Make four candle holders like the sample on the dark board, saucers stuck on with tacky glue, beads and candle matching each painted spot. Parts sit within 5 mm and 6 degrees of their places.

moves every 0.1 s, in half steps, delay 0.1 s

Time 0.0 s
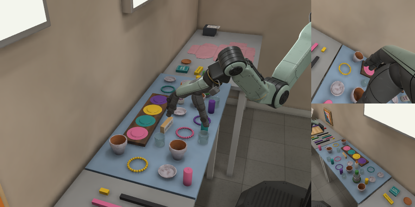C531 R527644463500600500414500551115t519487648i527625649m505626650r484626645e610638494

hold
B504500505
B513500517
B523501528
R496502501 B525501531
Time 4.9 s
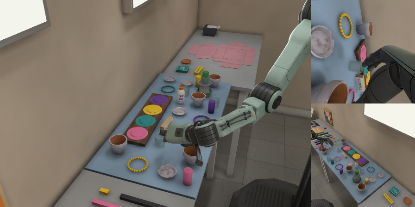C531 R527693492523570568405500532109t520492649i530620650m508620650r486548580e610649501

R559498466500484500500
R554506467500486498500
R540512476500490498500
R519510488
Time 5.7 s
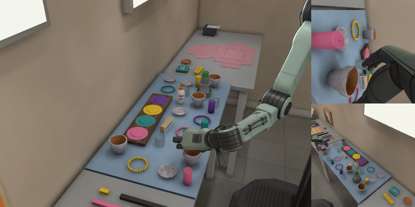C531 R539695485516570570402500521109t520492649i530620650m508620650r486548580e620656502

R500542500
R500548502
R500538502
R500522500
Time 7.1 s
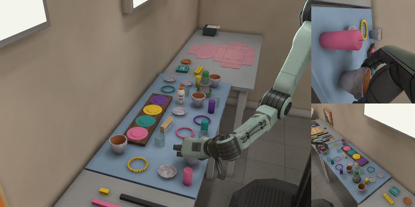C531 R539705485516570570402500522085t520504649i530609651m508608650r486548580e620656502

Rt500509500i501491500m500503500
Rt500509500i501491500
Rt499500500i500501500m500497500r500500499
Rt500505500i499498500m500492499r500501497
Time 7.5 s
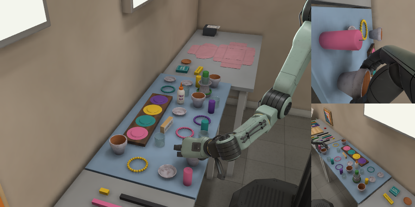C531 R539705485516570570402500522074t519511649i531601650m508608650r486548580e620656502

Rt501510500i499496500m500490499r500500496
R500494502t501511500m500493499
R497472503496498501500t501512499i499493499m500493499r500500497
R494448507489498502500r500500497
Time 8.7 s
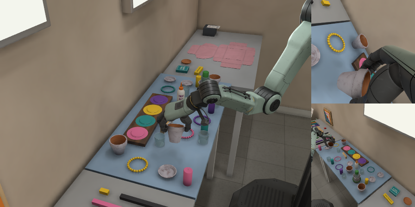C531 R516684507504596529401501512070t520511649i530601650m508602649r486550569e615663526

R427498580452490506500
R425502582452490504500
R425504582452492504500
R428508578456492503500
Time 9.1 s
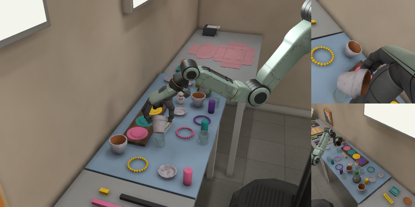C531 R499684523501600493400501504070t520511649i530601650m508602649r486551567e607660542

R433516573459494501500
R439522564463496502500
R450532552471496502500
R460538542477496501500
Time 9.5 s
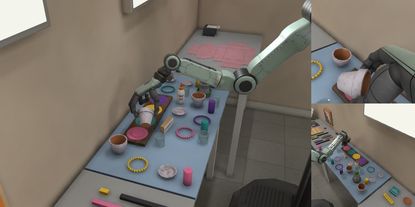C531 R484689538501593462400501498070t520511649i530601650m508602649r486551567e597652555

R468544534479498502500
R476554525480498500500
R486556515484498499500
R495546505
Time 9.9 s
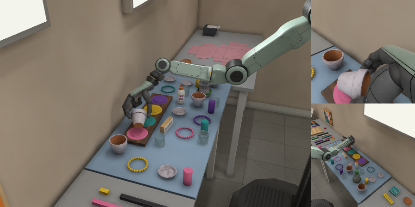C531 R478699544503586449400500495070t520511649i530601650m508602649r486551567e591645562

R500532498498500500500
R501514496
hold
hold
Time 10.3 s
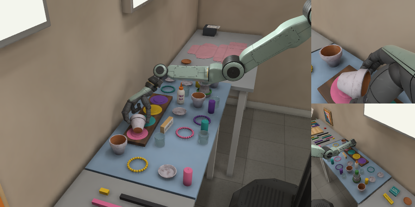C531 R478703544503585448400500495070t520511649i530601650m508602649r486551567e590644563

Rt499510500i500496500m500495500r500501500
Rt500504500i500498500m500498500r500501500
Rt500499500i500501500m500501500r500499500
Rr500499500
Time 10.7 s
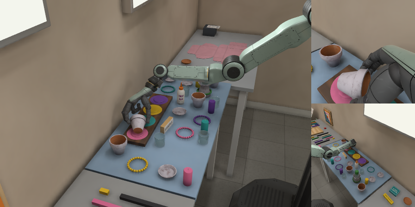C531 R478703544503586448400500495072t520510649i531601650m508602650r486552567e590644563

Rt501499500i500501500m500501500
Ri500501500m500501500
Rt500498500i500503500m500503500
Rt500494500i500507500m500506500r500499503
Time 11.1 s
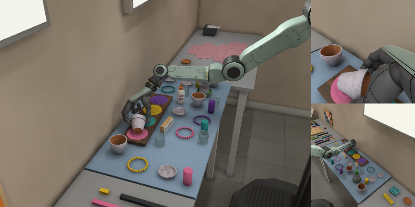C531 R478703544503586448400500495076t520509649i531604650m508605650r486551567e590644563

Rt500491500i500509500m500509500r500499506
Rt500492500i500508500r500499506
Rr500499507
Rm500501500r500499506
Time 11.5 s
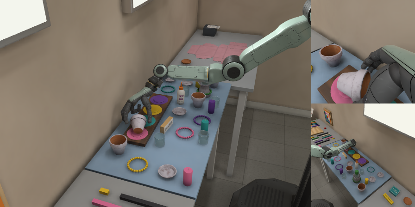C531 R478703544503585448400500495093t520500649i531612650m508613650r486549574e590644563

R500500500502500500500r500499505
R501492496512500501500
R502484492526500502500
R501480486540500503500r500500501
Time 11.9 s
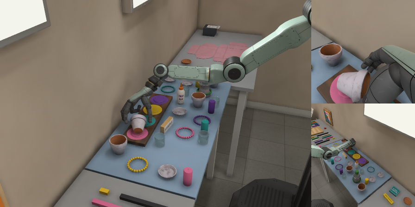C531 R478701544502590457400500495094t520499649i531613650m508613650r486548579e592646560

R502480480551500503500
R502484474555500502500
R502492472557500502500
R502498472557500502500
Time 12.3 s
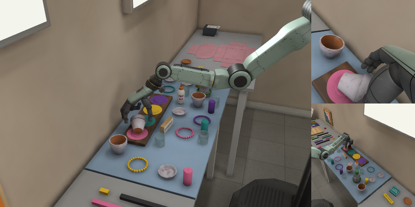C531 R479699540500600496400500496094t520499649i531613650m508613650r486548580e594650548

R502504472557500502500
R504512472557498502500
R503518476557498502500
R500522480555500502500
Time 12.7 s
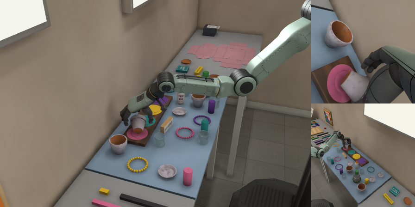C531 R479700537498593538400500495094t520499649i531613650m508613650r486548580e595650535

R499524484551500501500
R500522490543498501500
R501518494530498502500
R501510496516500501500
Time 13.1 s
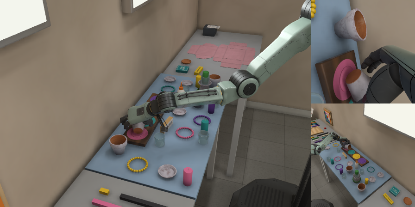C531 R479704535497576565400500495094t520499649i531613650m508613650r486548580e593646527

hold
hold
hold
Rt499503500i500496500m500497500
Rt499507500i500492500m500493500
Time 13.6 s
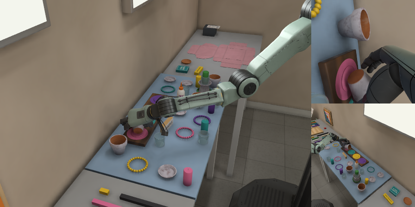C531 R479705535497575566400500495093t520500649i531612650m508612650r486548580e592645526

Rt500510500i500490500m500490500
Rt500511500i500489500m500489500
Rt500511500i500489500m500489500
Rt500510500i500489500m500489500
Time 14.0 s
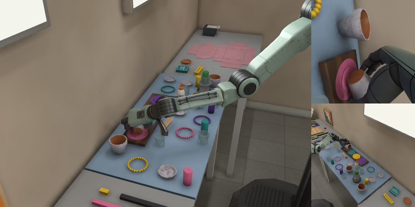C531 R479705535497575566400500495068t520512649i531599650m508600650r486548580e592645526

Rt500510500i500489500m500489500
Rt500509500i500495500m500494500
Rt500497500i500495500m500501500
Rt500501500i500499500m500499500
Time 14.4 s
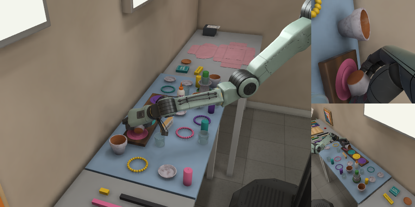C531 R479705535497575566400500495055t519518649i531590650m508593650r486548580e592645526

Rt500506499i500497500m500495499r500500498
Rt501513498i499497499m500493498r500500496
R500492502496502499500t501513498i499496499
R501472504486504499500t501514498i499493499m500492498r500500496
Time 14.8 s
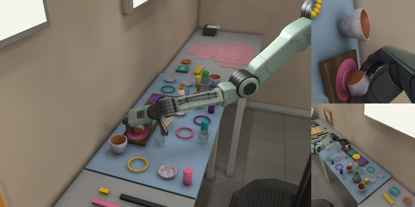C531 R479704535498576565400500496053t520519648i530589650m508592650r486548576e592645526

R502458511473510502500m500492499r500500497
R504456521459516501500r500500497
R506462528451518502500t500513499r500501497
R507468534446518505500
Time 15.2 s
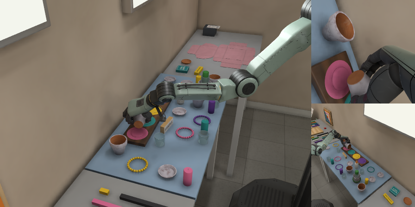C531 R480696538502591541400499506053t520519649i530589650m508592650r486549573e594648533

R510478539445520507500i500494499r500501497
R512486539447520509500
R512490539446520511500t500514498r500501497
R514494540446520511500
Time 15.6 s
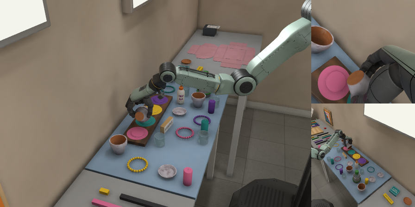C531 R482693545498600500402498521053t520518649i531588650m508592650r486550570e598653545

R514498540448518513500
R514502540449518518500r500502499
R516504538449518520500
R516506538451518520500
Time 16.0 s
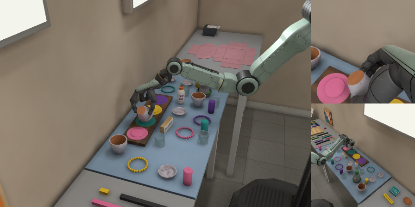C531 R485692552484591462407498536053t520518649i531588650m508592650r486552568e607660555

R516510538450520522500
R517516536452520524500
R516524532454518525500
R514532528458516526500
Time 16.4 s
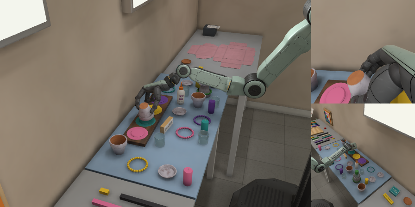C531 R487695558462567436413498549053t519518649i531588650m508592650r486552568e619667560

R512532521466514523500
R508528512476510517500
R503520503485506511500
R500508500493504505500
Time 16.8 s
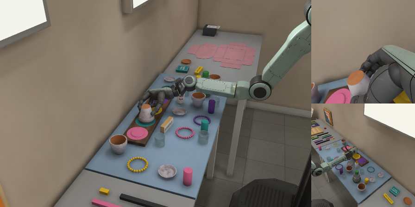C531 R488700561449547428418497557053t519518649i531588650m508592650r486552568e625669560

hold
hold
hold
R494512499504500499500
R490524500506500499500
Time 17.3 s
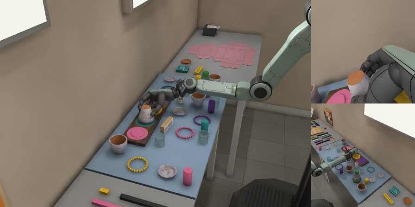C531 R488701561448548429418497557053t519518649i531588650m508592650r486552568e625669560

R492518500
hold
R502502500t502513498
R502502500500500498500
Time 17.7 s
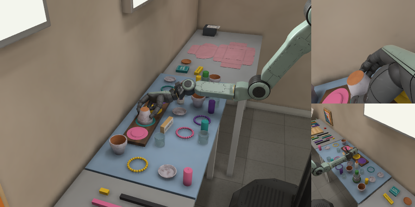C531 R487703561448549429418496557053t520518649i531588650m508592650r486552568e623669561

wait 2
Rt501511499i499496500m500494499
Rt500504500i500499500m500498500
Rt500499500i500501500m500501500
hold
Rt500499500i500501500m500501500
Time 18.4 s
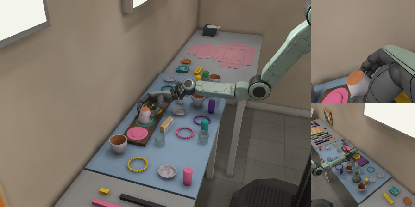C531 R487704561449549430418496557057t520516649i531590650m509594650r486552568e624669561

Ri500501500m500501500
Rt500497500i500503500m500503500
Rt499494500i500509500m500508500r500498503
Rt499491500i500512500m500509500r500497507
Rt499490500i500513500m499510500r500497508
Rt500490500i499512500m499510500r500498508
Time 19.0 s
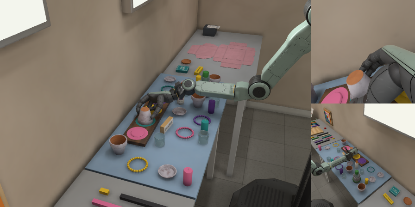C531 R487704561449549430418496557072t519509649i531600650m509602650r486550572e623669561

Rt500491500i499511500m500510500
Rt500495500r500500503
Rr500500502
R500494500
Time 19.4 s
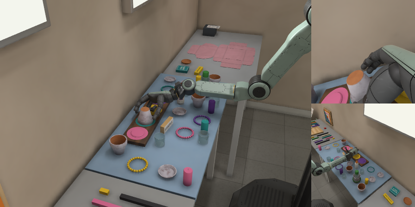C531 R487704561449549430418496557094t519499649i530612650m508612650r486548579e623669561

R502468502
R507436506
R524412522
R542402540502500498500
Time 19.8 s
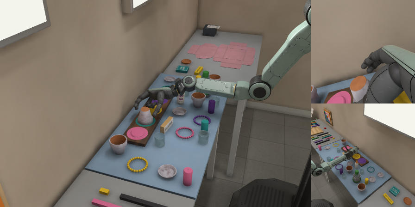C531 R488694562449549430418496557094t519499649i530613650m508613650r486548580e626670561

R563414559
R576436572500498498500
R585456580500498498500
R590472585500498498500
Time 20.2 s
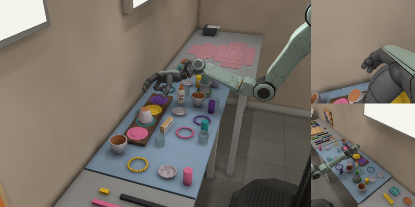C531 R503677576449551431418496558094t519499649i530613650m509613650r486548580e634672564

R591484587500498498500
R591490587500498498500
R593496588501498496500
R594500586503498497500
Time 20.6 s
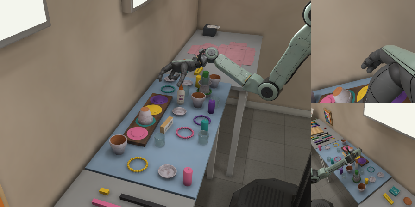C531 R523673596450552431418497558094t519499649i530613650m509613650r486548580e642674568

R593502588
R593502588501498496500
R593500588
R591500587503498497500
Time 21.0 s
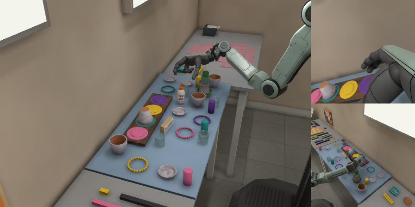C531 R544673615451554432418498558094t519499649i530613650m509613650r486548580e647673574

R593500588
R593500588503498497500
R593504588
R593508590
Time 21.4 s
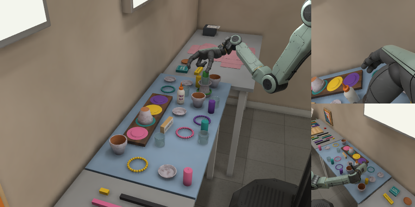C531 R565674635452557433418499557094t519499649i530613650m509613650r486548580e651670584

R591518587501500496500
R588532583503500497500
R578554572
R563572559
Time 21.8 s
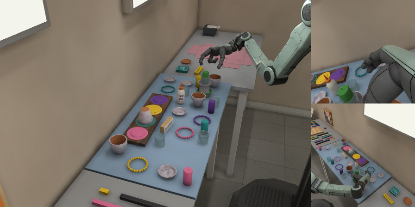C531 R584679653453558433418499557094t519499649i530613650m509613650r486548580e656666595

R539574537503498497500
R517566516
R505538505
R502512500
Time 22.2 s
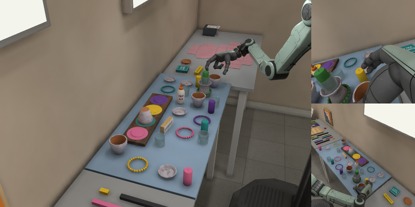C531 R592694660454558433417500556094t519499649i530613650m509613650r486548580e657664599

hold
hold
R498522500
R498544498
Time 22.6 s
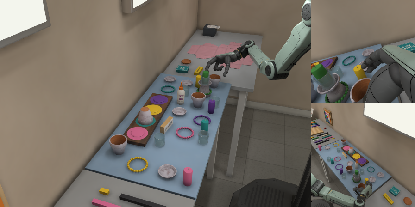C531 R592695661454559434418500557094t519499649i530613650m509613650r486548580e657664599

R498548498
R500538500500502500500
R500522500
hold
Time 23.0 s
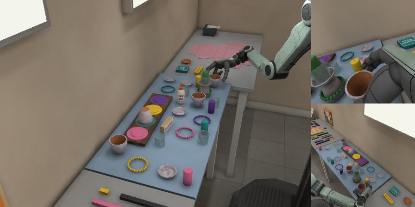C531 R592705660454558433418500557094t519499649i530613650m509613650r486548580e657664599

hold
hold
Rt500502500i500499500m500499500
Rt500505500i500495500m500495500
Rt500508500i500492500m500492500
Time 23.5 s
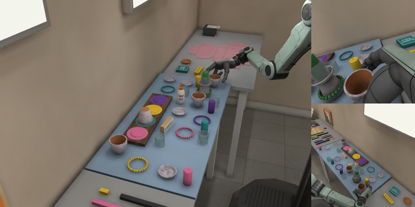C531 R592705660454559434418500557093t519500649i530612650m509612650r486548580e657664599

Rt500510500i500490500m500490500
Rt500511500i500489500m500489500
Rt500506500i500496500m500494500
Rt500502500i500499500m500500499r500500499
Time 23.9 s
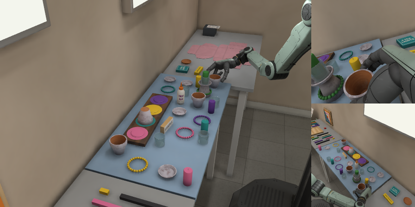C531 R592705660454559434418500557073t519510649i530602650m508601650r486548580e657664599

Rt501507500i500497500m500500499r500500497
R500494500t501512500i500495500m500497499r500500496
R500468500t501511500
R498434498t501513500i499491500m500493500r500500496
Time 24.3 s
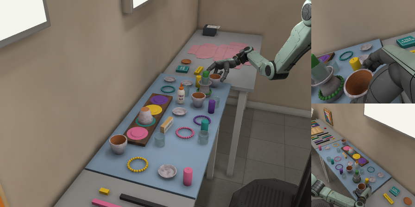C531 R592702660454559434418500557071t519511649i531603650m508601650r486548576e657664599

R493404496505498497500t501512499
R482390490510496494500r500500497
R450400475515494489500t501513499r500501497
R414424461519492486500
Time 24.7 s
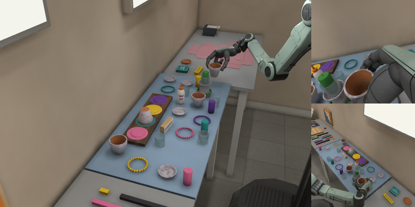C531 R587681658459566438417500555070t519511649i531602650m508599650r486549572e654665597

R393452454524490485500r500501497
R384472452526490485500
R382484450526490485500r500501497
R384490448528490486500
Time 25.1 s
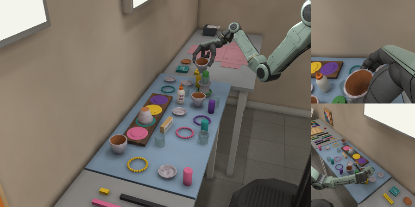C531 R562674647473582450413501549070t519511649i531602650m508599650r486550569e641664594

R385494444532490484500
R386496440536488483500t502513500r500502499
R390498433538488484500
R397498428538488484500
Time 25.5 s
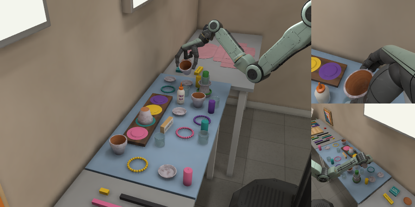C531 R538674635488595471409501541071t519511649i531602650m508599650r486552567e626661588

R406500422540488484500
R414506416542486485500
R419520411544486487500
R422532407544486487500
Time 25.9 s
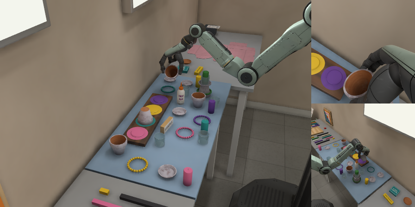C531 R518676618501600503405500532071t520511649i531602650m508599650r486552567e613660575

R427554410541488489500
R435576424537488490500
R452590447530490492500
R472590469523492497500
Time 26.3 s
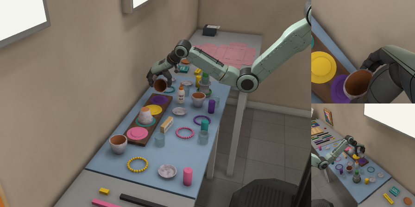C531 R504690602509595531403501524071t520511649i531602650m508599650r486552567e609661562

R488576487515494499500
R498556498508498500500
R502532500
hold
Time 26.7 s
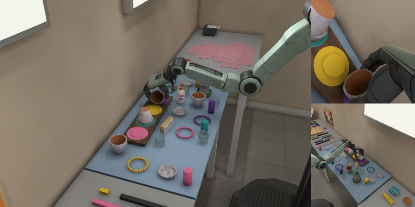C531 R502703600509592539402500521071t520511649i531602650m508599650r486552567e611662559

hold
hold
R502502502
hold
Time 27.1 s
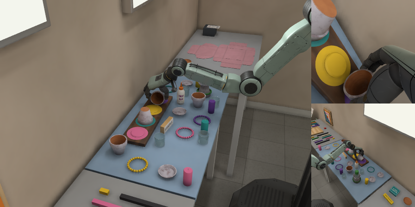C531 R502703601509592539402500521070t520511649i531602650m508599650r486552567e611662559

R502502502
R502504502t500513499
hold
hold
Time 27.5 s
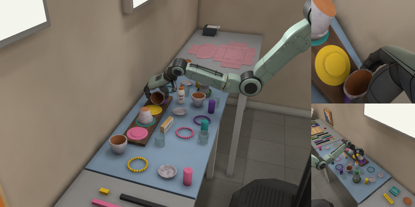C531 R502703601508592539402500521070t519511649i531602650m508599650r486552567e611662559

Rt500509500i500495500m500497500
Rt500502500i500499500m500499500
Rt501499500i500501500m500501500
Rt501499500
